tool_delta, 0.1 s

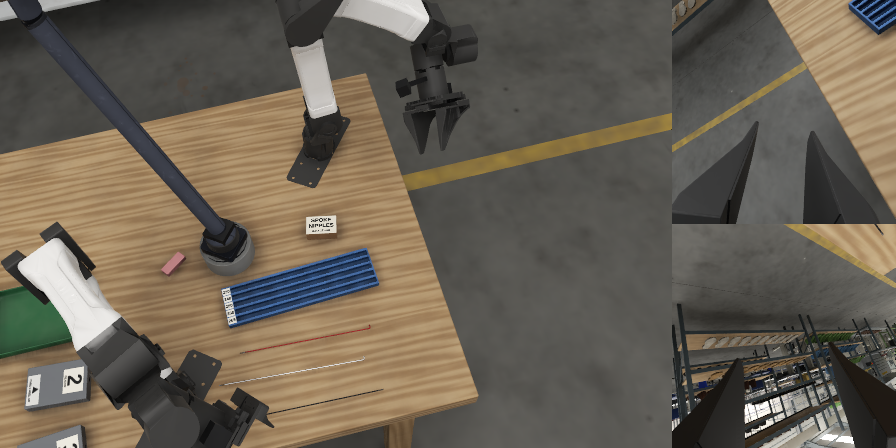R -187 938 190, 69 68 -26, 49 -16 86, 75. L 111 975 745, 16 62 -77, -80 54 27, 44. Camera 1097, -6 86 51, 100 7 0

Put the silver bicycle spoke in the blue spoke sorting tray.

R500500500 L538512526489510535500
